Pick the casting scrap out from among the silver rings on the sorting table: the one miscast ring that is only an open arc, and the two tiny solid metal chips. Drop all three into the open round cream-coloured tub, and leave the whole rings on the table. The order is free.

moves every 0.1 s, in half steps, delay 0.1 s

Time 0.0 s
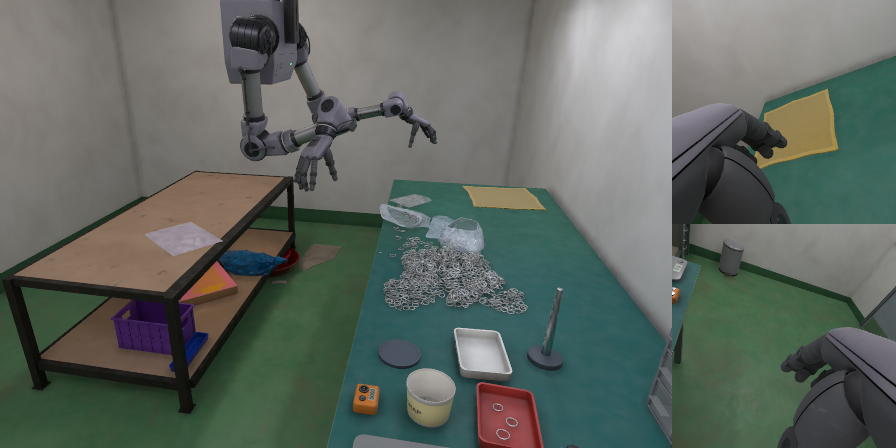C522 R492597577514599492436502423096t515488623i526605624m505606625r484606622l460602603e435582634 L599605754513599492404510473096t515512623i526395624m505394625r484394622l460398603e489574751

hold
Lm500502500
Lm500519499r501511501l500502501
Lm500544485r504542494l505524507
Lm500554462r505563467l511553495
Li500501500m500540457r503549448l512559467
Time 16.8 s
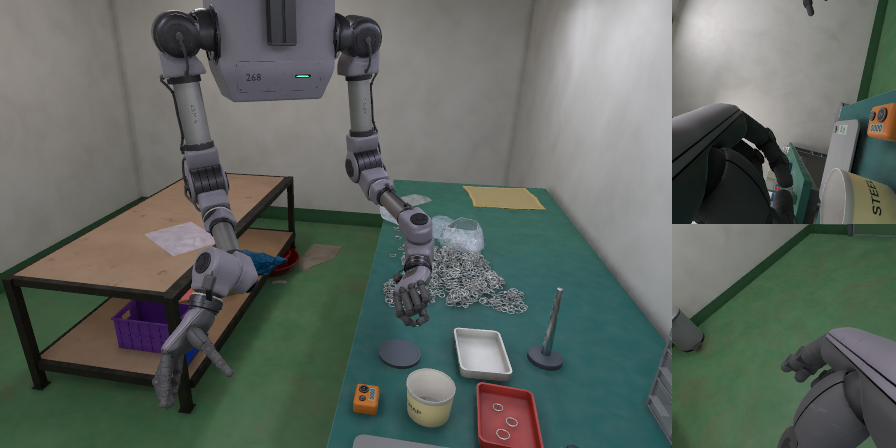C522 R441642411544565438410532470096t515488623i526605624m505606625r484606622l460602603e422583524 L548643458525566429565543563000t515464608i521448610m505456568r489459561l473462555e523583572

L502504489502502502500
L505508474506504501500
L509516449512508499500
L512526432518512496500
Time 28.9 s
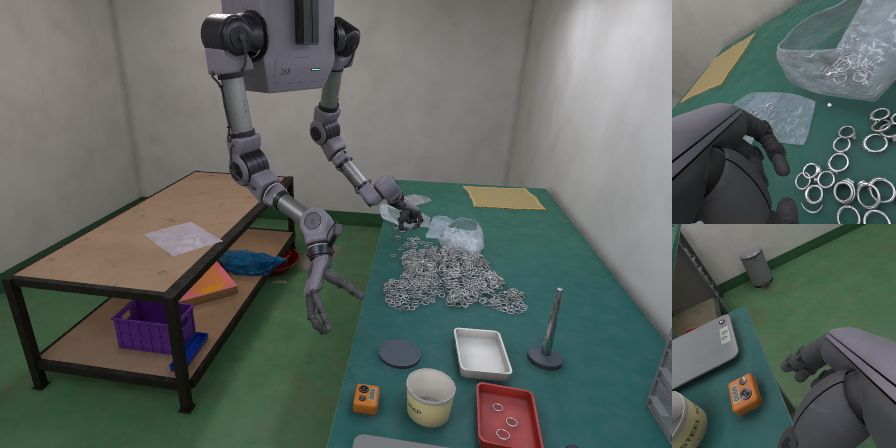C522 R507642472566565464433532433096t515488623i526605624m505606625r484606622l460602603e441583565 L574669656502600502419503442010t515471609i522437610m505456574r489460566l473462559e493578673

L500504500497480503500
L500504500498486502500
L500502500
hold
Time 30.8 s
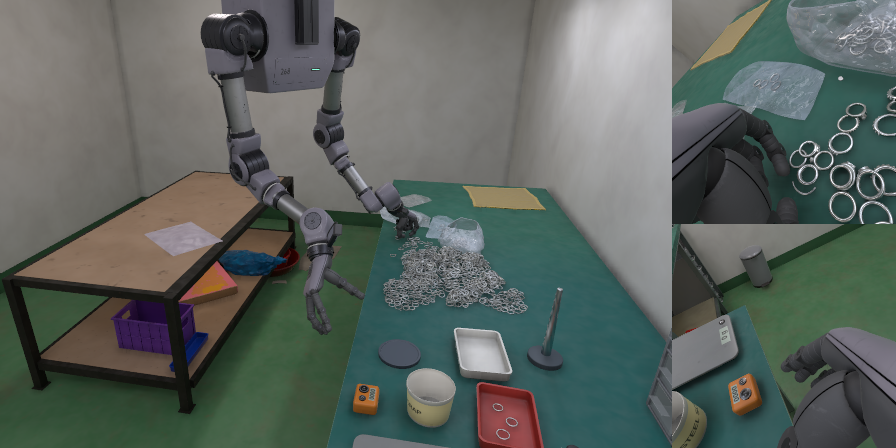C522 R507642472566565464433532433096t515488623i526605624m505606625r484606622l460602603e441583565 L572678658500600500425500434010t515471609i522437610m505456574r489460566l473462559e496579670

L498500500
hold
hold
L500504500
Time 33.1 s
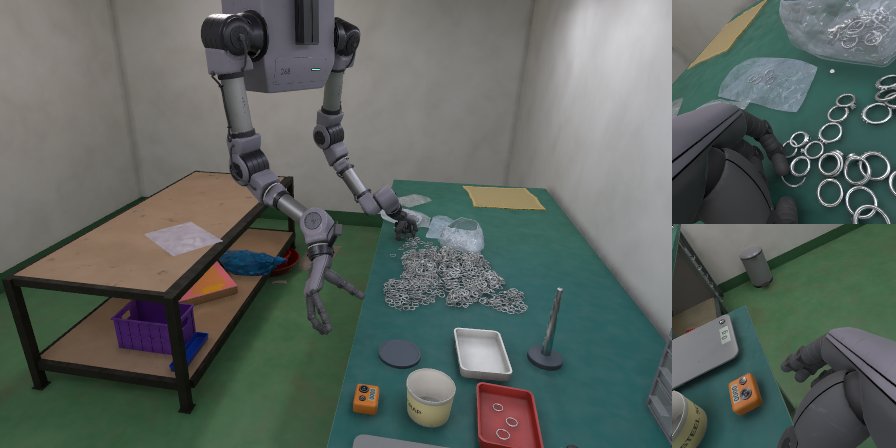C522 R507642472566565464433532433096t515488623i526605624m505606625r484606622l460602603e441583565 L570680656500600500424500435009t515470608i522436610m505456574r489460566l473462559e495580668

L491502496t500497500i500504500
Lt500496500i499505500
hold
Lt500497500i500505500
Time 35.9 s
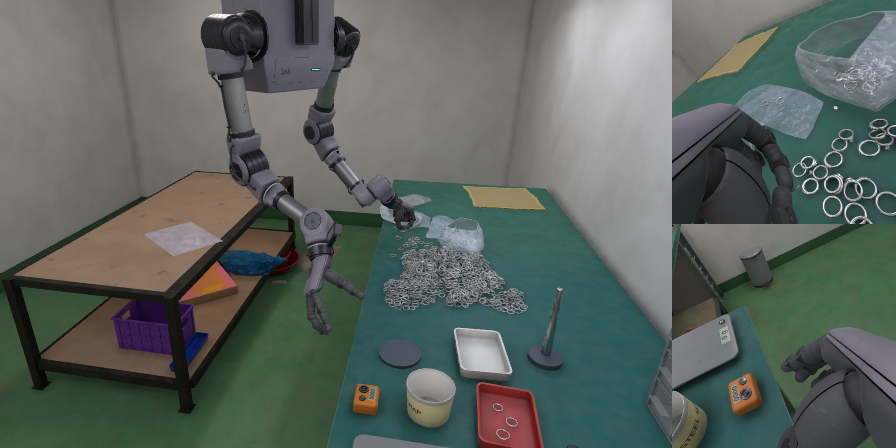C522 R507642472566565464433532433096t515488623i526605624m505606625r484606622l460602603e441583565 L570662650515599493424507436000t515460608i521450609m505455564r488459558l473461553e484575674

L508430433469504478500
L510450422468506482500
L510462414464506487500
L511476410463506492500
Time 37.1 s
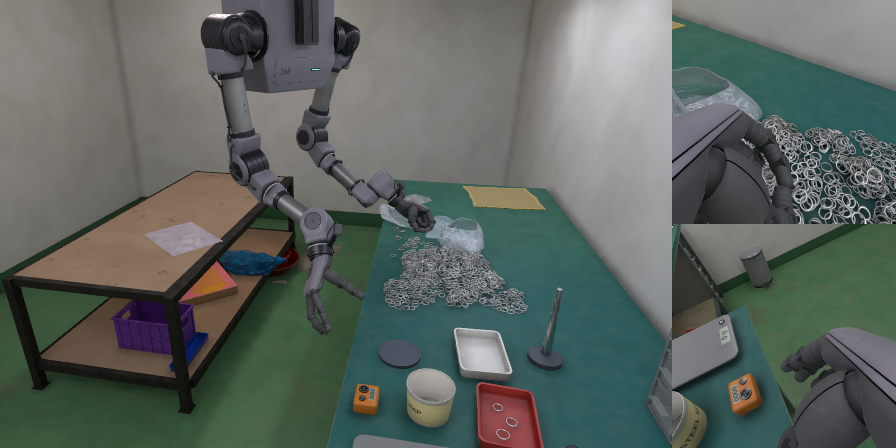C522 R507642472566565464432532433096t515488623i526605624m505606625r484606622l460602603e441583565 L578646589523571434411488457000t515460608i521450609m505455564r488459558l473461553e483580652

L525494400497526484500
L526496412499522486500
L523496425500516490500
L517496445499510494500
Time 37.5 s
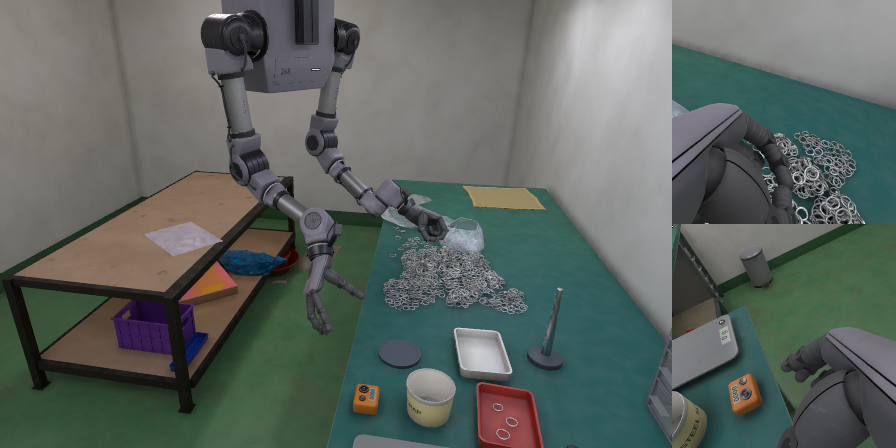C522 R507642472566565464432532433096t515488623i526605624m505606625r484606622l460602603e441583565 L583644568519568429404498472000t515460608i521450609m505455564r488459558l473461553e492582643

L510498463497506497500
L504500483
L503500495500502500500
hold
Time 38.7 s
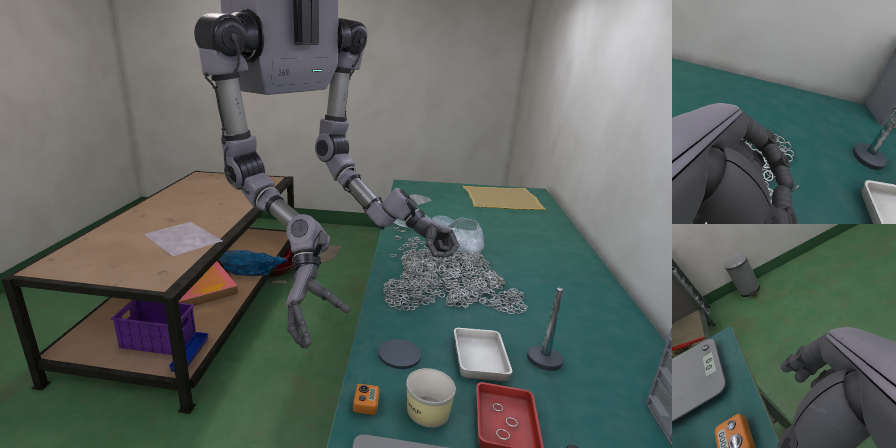C522 R488642448560565454423532445096t515488623i526605624m505606625r484606622l460602603e438583552 L579644527507567426401498489000t515460608i521450609m505455564r488459558l473461553e501582620

B548459426
B547460427
B544462431
B540466437
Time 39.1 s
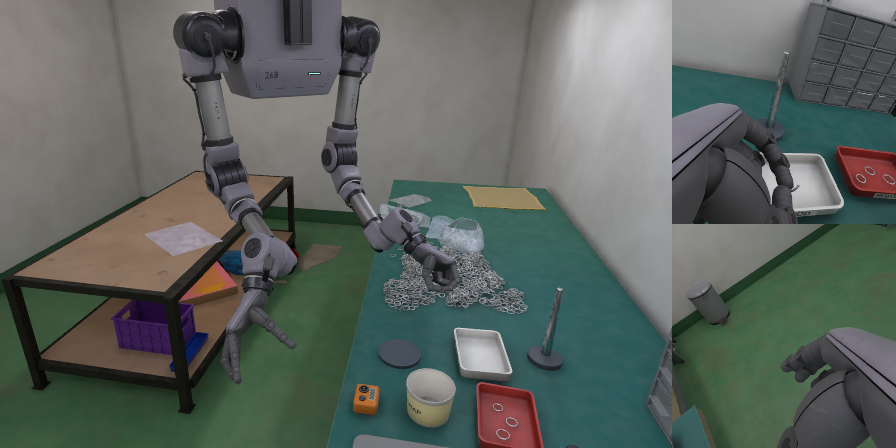C522 R460642423550565444414532460096t515488623i526605624m505606625r484606622l460602603e429583533 L564644483493567426400498508000t515460608i521450609m505455564r488459558l473461553e505582585

B533473448
B524480462
B514488478
hold
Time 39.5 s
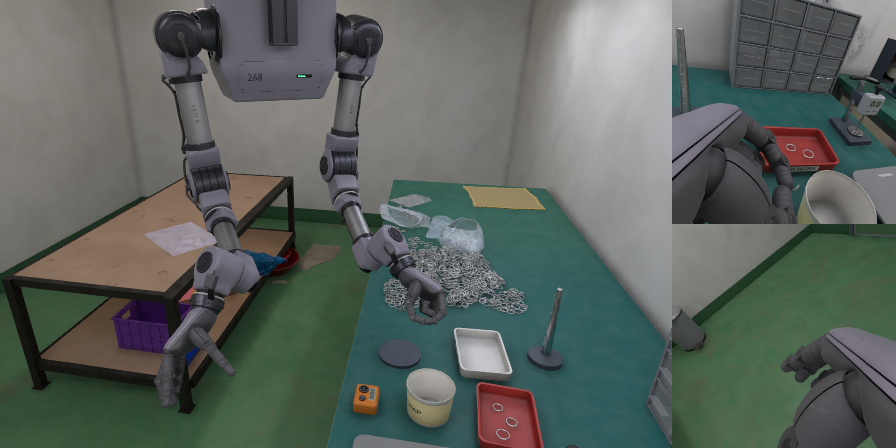C522 R439641410543565438410532471096t515488623i526605624m505606625r484606622l460602603e422583523 L550644457484567428402498520000t515460608i521450609m505455564r488459558l473461553e504582566

hold
hold
hold
hold
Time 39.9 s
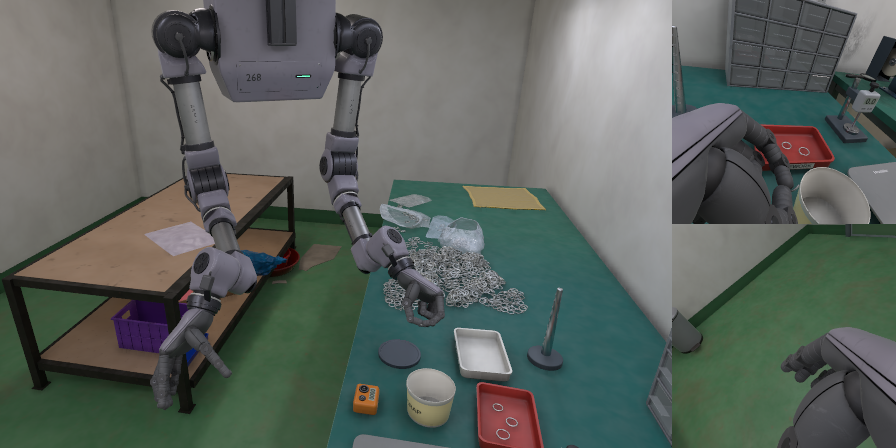C522 R440642410543565438410532471096t515488623i526605624m505606625r484606622l460602603e422583523 L550644458484567428402498520000t515460608i521450609m505455564r488459558l473461553e504582566

hold
hold
L501500496502502498500
L503502493505506493500
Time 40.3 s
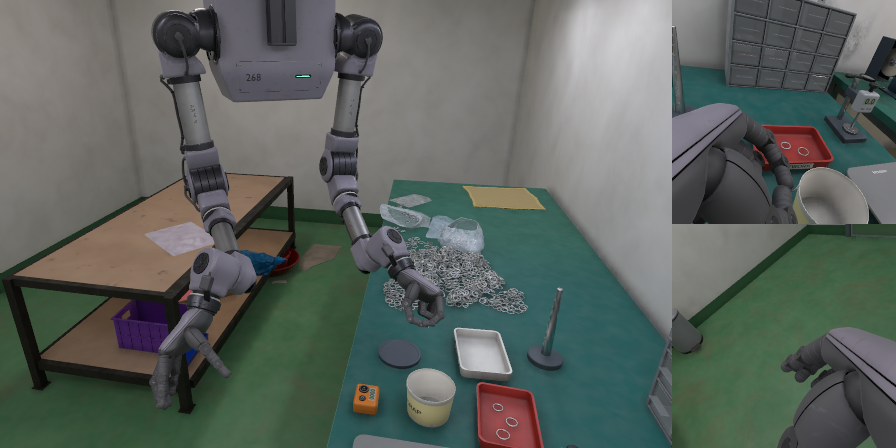C522 R439642410543565438410532471096t515488623i526605624m505606625r484606622l460602603e422583523 L550644458484568428402499521000t515460608i521450609m505455564r488459558l473461553e504582566

L503502487508510488500
L504504483509514484500
L503506475512516479500
L502510473515518476500
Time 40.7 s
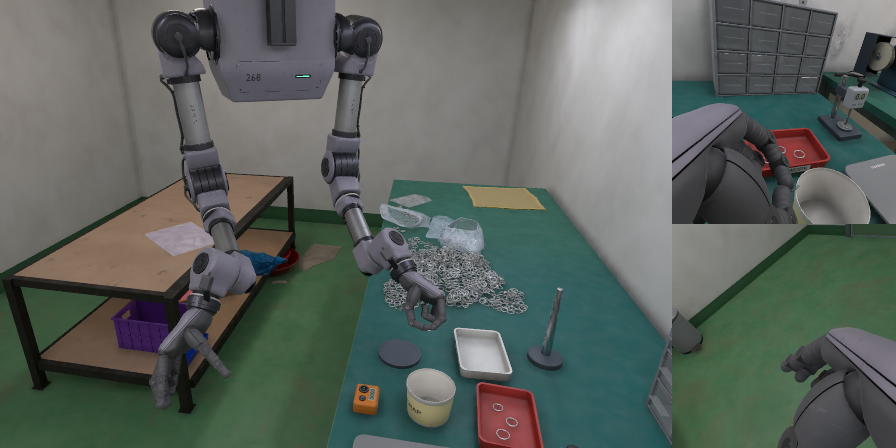C522 R439642410543565438410532471096t515488623i526605624m505606625r484606622l460602603e422583523 L551645455486574434405508530000t515460608i521450609m505455564r488459558l473461553e506583563

L501508469515520474500
L499510467517520474500
L500512469517518474500
L497514468517518476500
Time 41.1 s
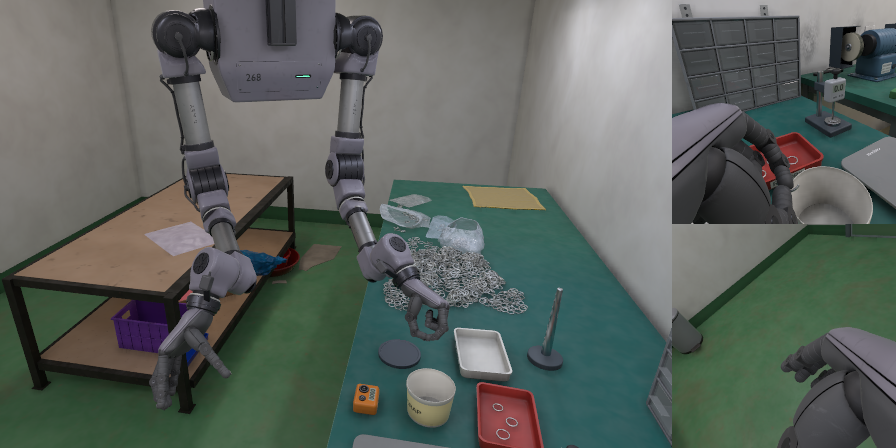C522 R440642410543565438410532471096t515488623i526605624m505606625r484606622l460602603e422583523 L551647448492583445413521544000t515460608i521450609m505455564r488459558l473461553e509582555

L500516471517518476500
L502516471517520476500
L502516471520520477500
L503518469520520479500
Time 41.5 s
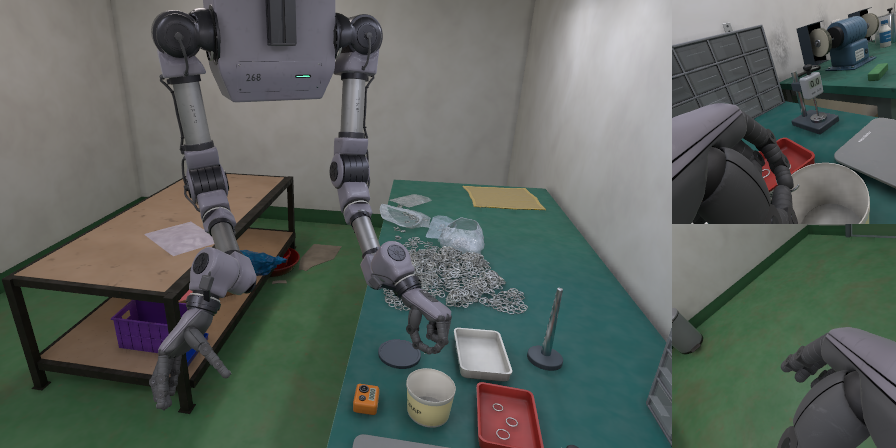C522 R440642410543565438410532471096t515488623i526605624m505606625r484606622l460602603e422583523 L552651443501590457424528559000t515460608i521450609m505455564r488459558l473461553e512581548

L503520467520520481500
L505522468521520483500
L504520471518518488500
L502518473515514493500
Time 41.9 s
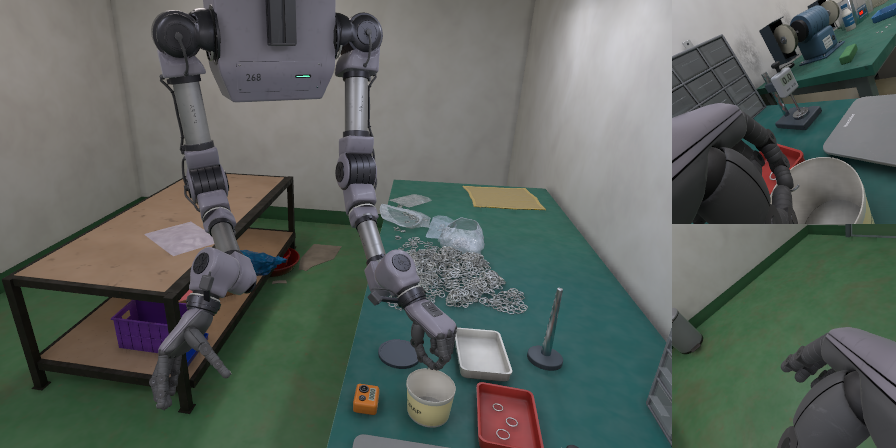C522 R439642410543565438410532471096t515488623i526605624m505606625r484606622l460602603e422583523 L553656436507596471438527574000t515460608i521450609m505455564r488459558l473461553e517578537

L500514482512510497500
L496510489508506500500
L493506495
L496504499
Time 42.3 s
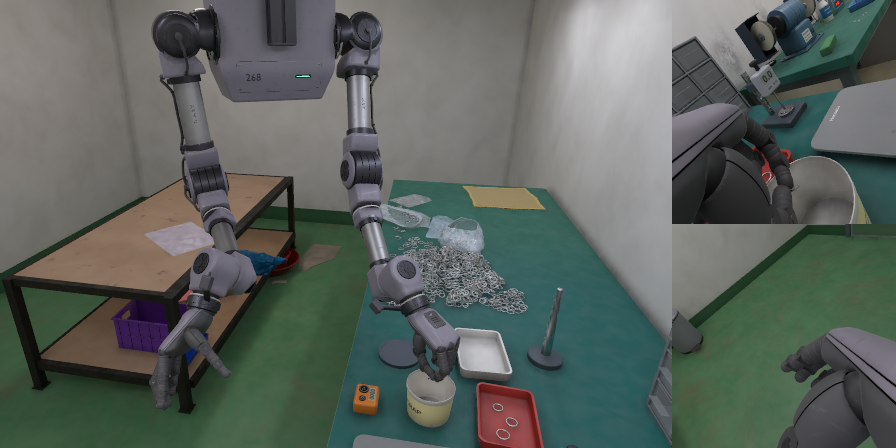C522 R439642410543565438410532471096t515488623i526605624m505606625r484606622l460602603e422583523 L552658434506597476441523578000t515460608i521450609m505455564r488459558l473461553e519576531

hold
hold
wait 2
L500500502
L500500502502500500500
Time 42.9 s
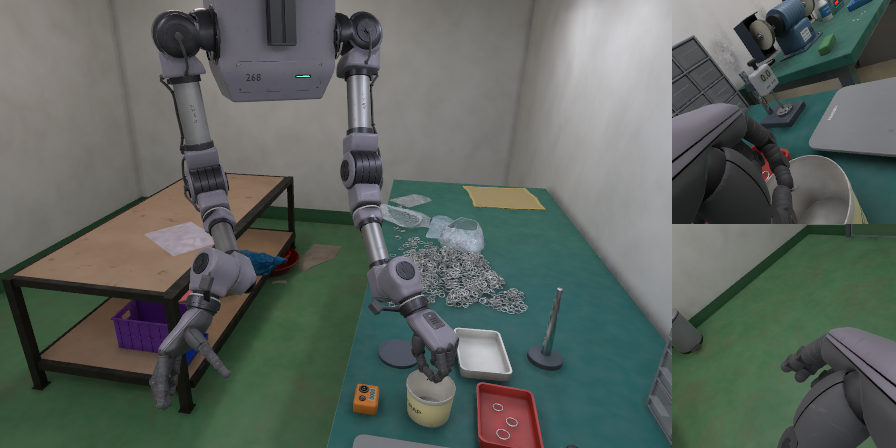C522 R439642410543565438410532471096t515488623i526605624m505606625r484606622l460602603e422583523 L552658434506597476441523578000t515460608i521450609m505455564r488459558l473461553e519576531

Li500505497r500499499l500499499
L500500500500500500500
hold
hold
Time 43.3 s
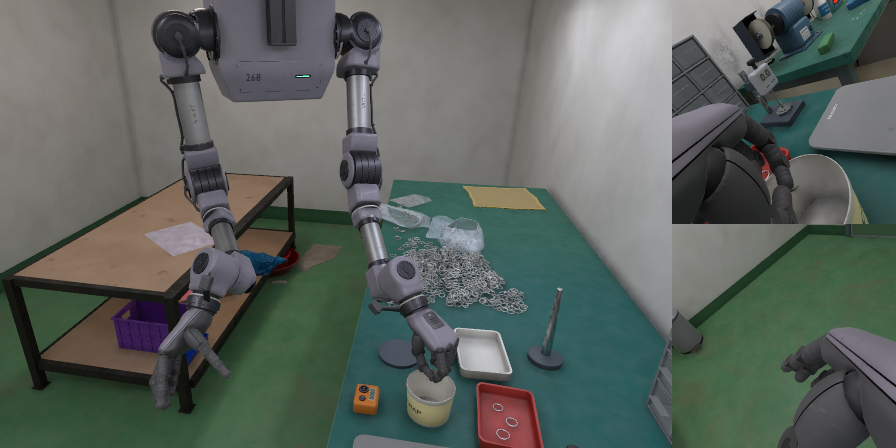C522 R439642410543565438410532471096t515488623i526605624m505606625r484606622l460602603e422583523 L552658434507597476441523578000t515460608i521450609m505455564r488458557l472460552e518576531

Lt501498499i500502498
Lt500499500i500500499
Lt500501500i500499500
hold
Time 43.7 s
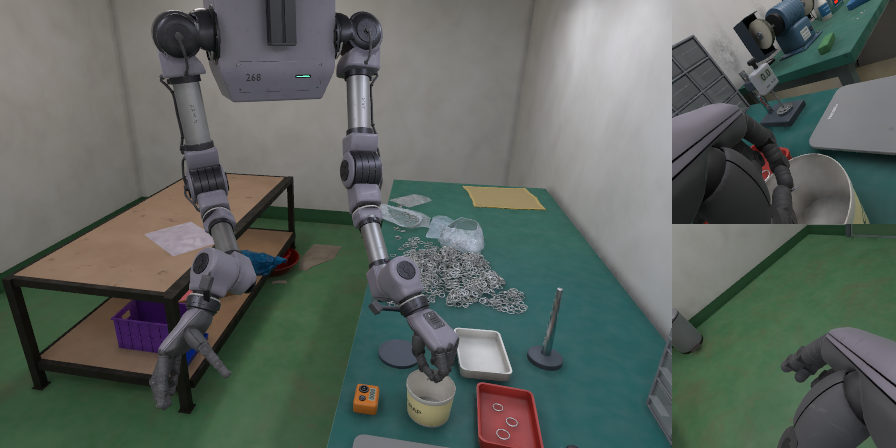C522 R439642410543565438410532471096t515488623i526605624m505606625r484606622l460602603e422583523 L552658434507597476441523578000t515460608i521449609m505455564r488458557l472460552e518576531

Lt500502500i500499500
Lt500502500i500498500m500500501r500500501
Lt500506500i501493500m500501504r500501504l500501503
Lt500509500i501490500m500501507r500501505l500501504
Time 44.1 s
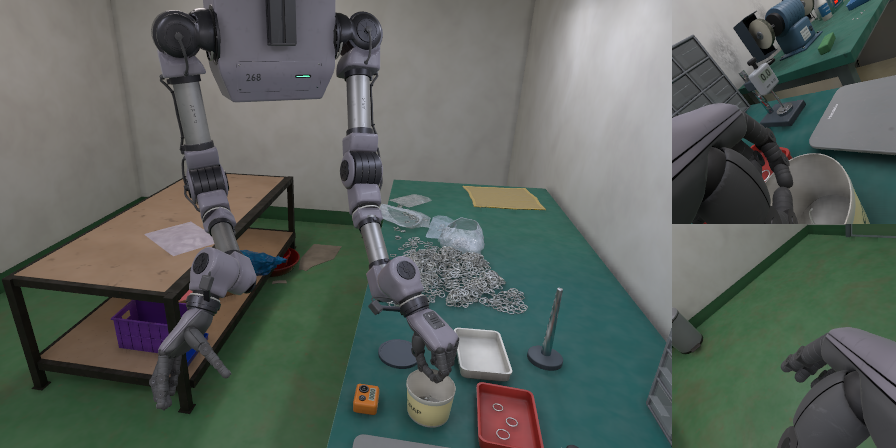C522 R439642410543565438410532471096t515488623i526605624m505606625r484606622l460602603e422583523 L552658434507597476441523578000t515463608i521447609m505455566r488458558l472460552e518576531

Lt500511500i501489500m500501507r500501505l500501505
Lt500511500i501489500m500500505r500501505l500501504
Lt501510501i501489500m500500503l500501503
Ll500501502
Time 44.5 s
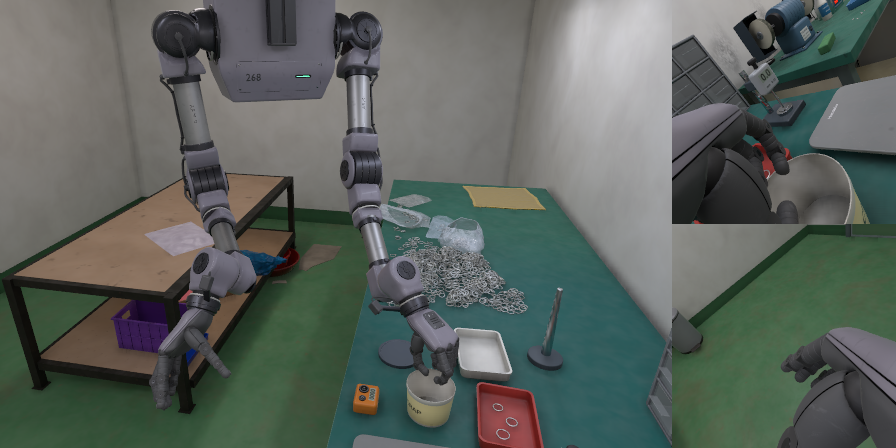C522 R439642410543565438410532471096t515488623i526605624m505606625r484606622l460602603e422583523 L552658434507597476441523578018t515477608i523432609m505456573r489460565l473462558e518576531

Lt500502500m500500501
Li500499500
hold
Lr500500501
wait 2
L504496507496496501500t500496500i500503500
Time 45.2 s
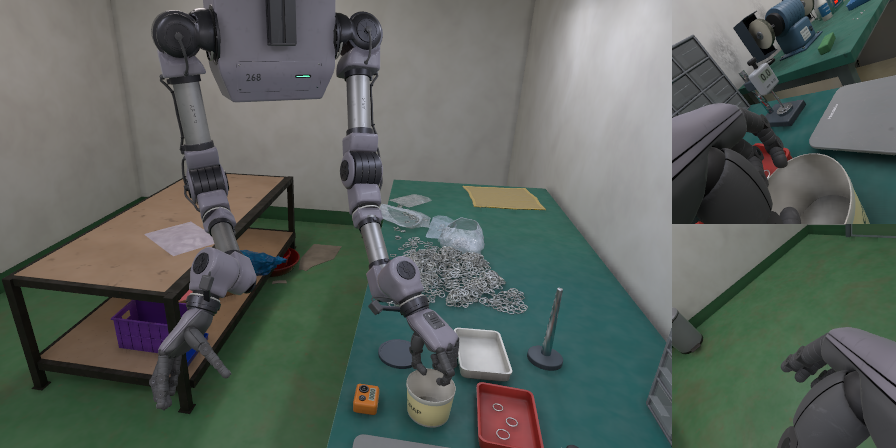C522 R439642410543565438410532471096t515488623i526605624m505606625r484606622l460602603e422583523 L552658434507597476441523578022t515479608i523428609m505456574r489460566l473462559e518576531

L506492519492492502500t500495500i499505500
L510488539488484503500
L516482554484478503500i499505500
L519478570480472504500
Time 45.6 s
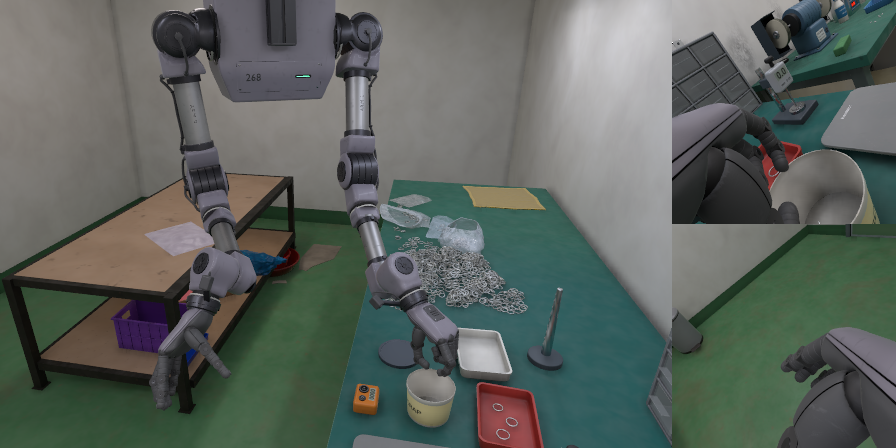C522 R439642410543565438410532471096t515488623i526605624m505606625r484606622l460602603e422583523 L554656441508595469433528569014t515474608i523434609m505456574r489460566l473462559e515580541

L521474579479470505500t500499500i500503500
L521472589479468505500t500498500
L525474595480466504500t500497500
L526478601484464501500t500499499i500503499r500500499
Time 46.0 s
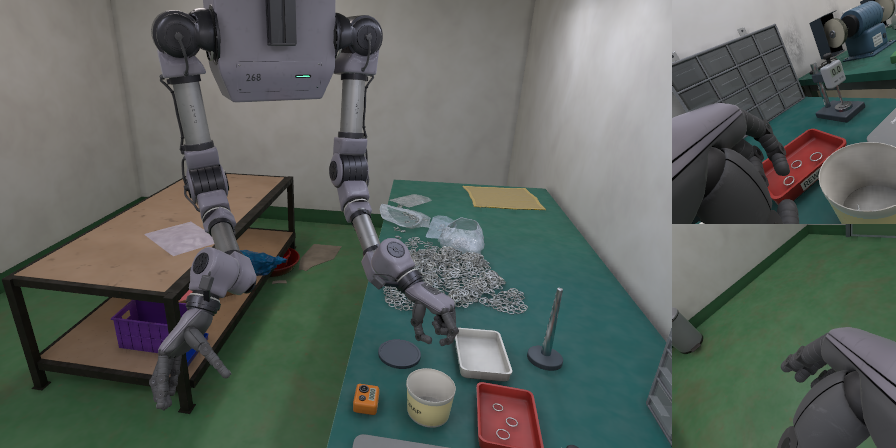C522 R439642410543565438410532471096t515488623i526605624m505606625r484606622l460602603e422583523 L560649461514589457417534545010t516471608i522437609m505456574r489460566l473462559e510583560

L526480603487464497500t500501500i500500501r500501500
L527482607492464491500t500499500i500501500
L529486606497464486500t500499501i500499501
L528490602504466481500i500499500
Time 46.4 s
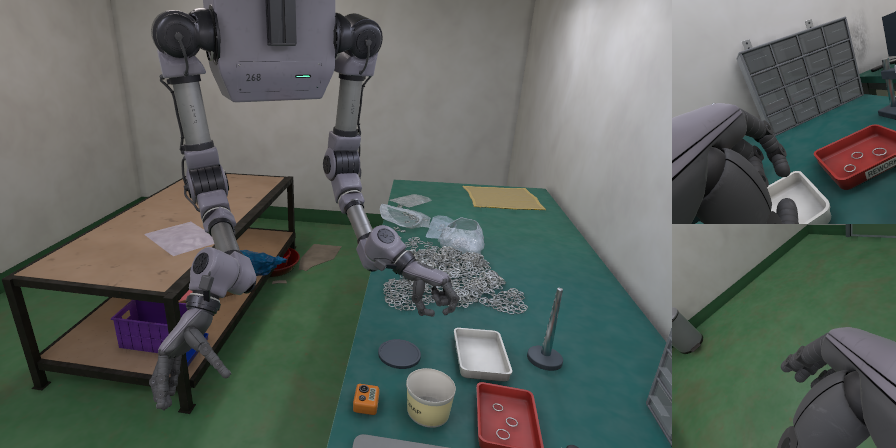C522 R439642410543565438410532471096t515488623i526605624m505606625r484606622l460602603e422583523 L566646483531586459411542521009t516471608i522437610m505456574r489460566l473462559e506582576

L527492594511472477500
L526494593517476476500
L526498593521478475500
L527498594523480475500
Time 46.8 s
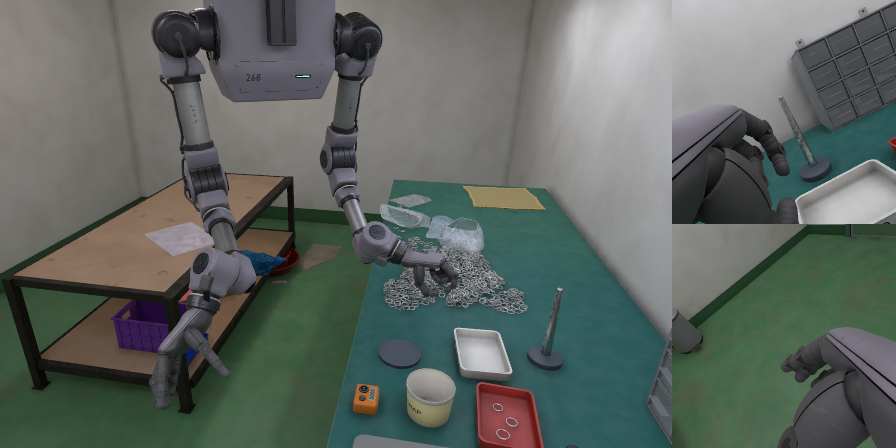C522 R439642410543565438410532471096t515488623i526605624m505606625r484606622l460602603e422583523 L572645504551583476417554512010t516471609i522437610m505456574r489460566l473462559e504580584

L529498598525482474500
L531498604524484478500
L529498606521486483500
L527496605513488485500
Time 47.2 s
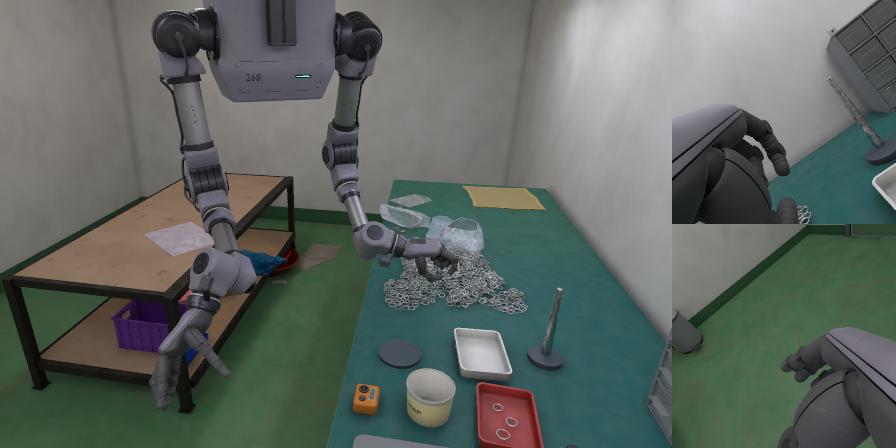C522 R439642410543565438410532471096t515488623i526605624m505606625r484606622l460602603e422583523 L578644524563577494424563513010t516471609i522437610m505456574r489460566l473462559e506578593

L527496605507488486500
L524498593502490489500
L520498575496494493500
L514498556497496495500
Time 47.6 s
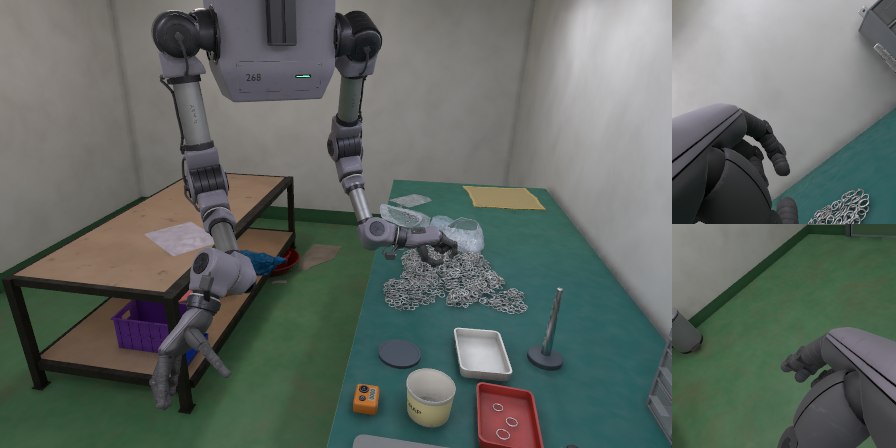C522 R439642410543565438410532471096t515488623i526605624m505606625r484606622l460602603e422583523 L584643543569572499428569509010t516471609i522437610m505456574r489460566l473462559e510574604

L508500537497498497500
L504500518
hold
hold
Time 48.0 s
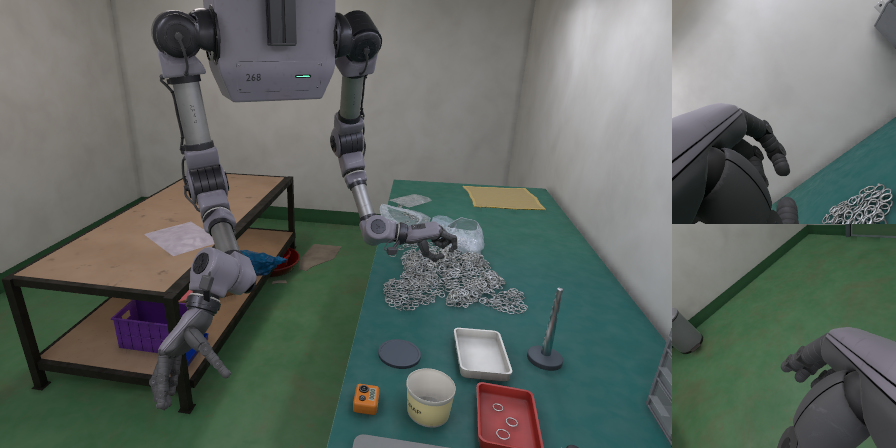C522 R439642410543565438410532471096t515488623i526605624m505606625r484606622l460602603e422583523 L585643549570571499429570508010t516471609i522437610m505456574r489460566l473462559e511573607

hold
hold
B499501501
B496506507
B489515519
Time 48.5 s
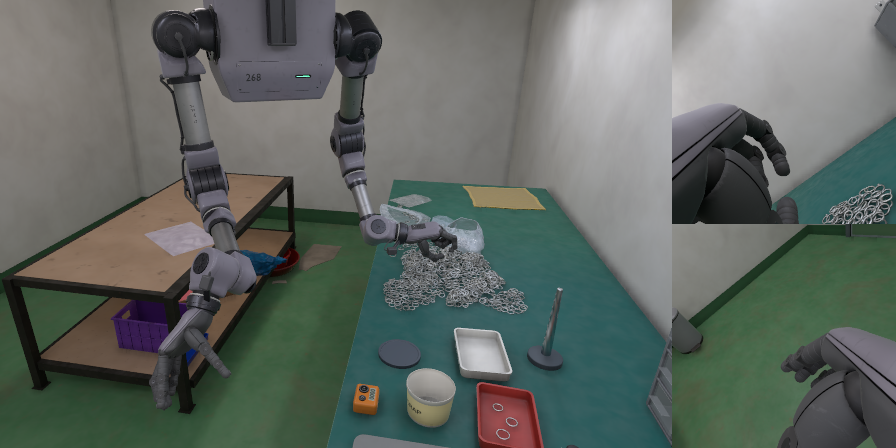C522 R440642410543565438410532471096t515488623i526605624m505606625r484606622l460602603e423583524 L585643549570571499429570507010t516471609i522437610m505456574r489460566l473462559e511573608

B481527533
B473537546
B467543555
B462549562
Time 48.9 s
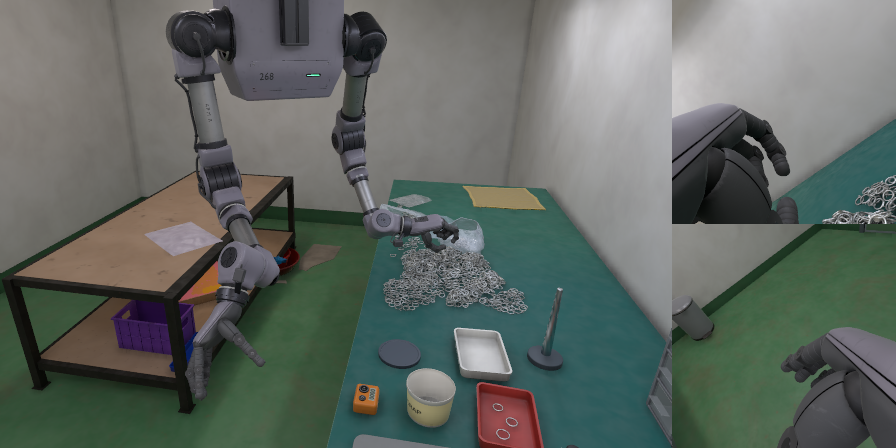C522 R463642421550565443413532461096t515488623i526605624m505606625r484606622l460602603e435583534 L592643574570571506429570500010t516471609i522437610m505456574r489460566l473462559e513573629

B460551565
L501500504 B461551565
B462549563
B467543555
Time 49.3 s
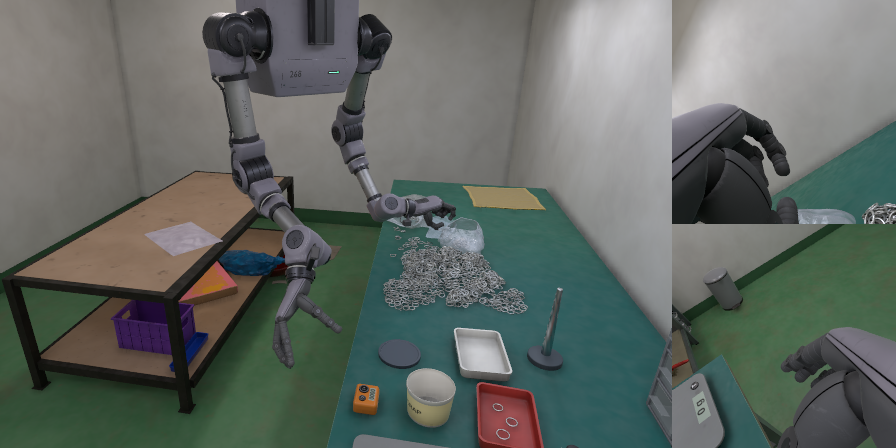C522 R504642452560566454423532444096t515488623i526605624m505606625r484606622l460602603e452583554 L599643629567571521430570485010t516471609i522437610m505456574r489460566l473462559e511573661

B473536546
B480527535
B488516521
hold
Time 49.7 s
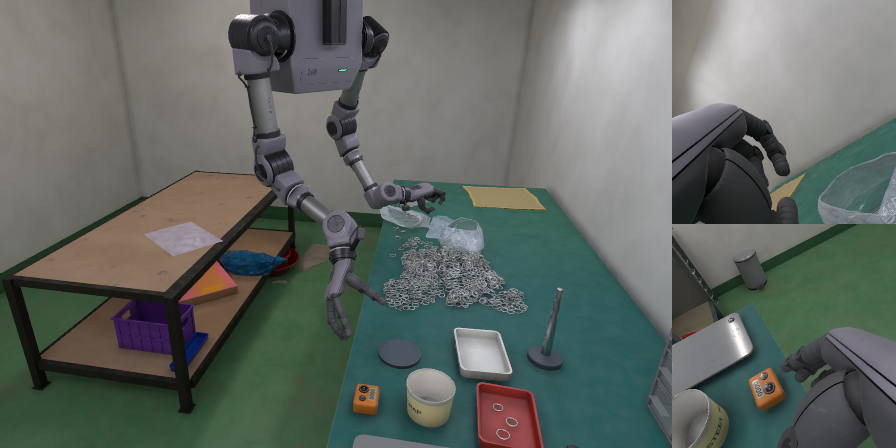C522 R522642470565566461430532437096t515488623i526605624m505606625r484606622l460602603e460583566 L598643656565571528432570478010t516471609i522437610m505456574r489460566l473462559e506573679

hold
hold
hold
hold
